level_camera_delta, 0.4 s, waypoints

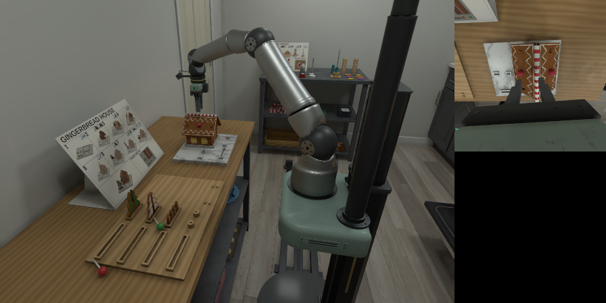R -140 419 1243, -1 100 0, 14 0 99, 34. Base. Camera 620, -1 47 89, 100 2 0

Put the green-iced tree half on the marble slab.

R469455412499471499500 B500500500
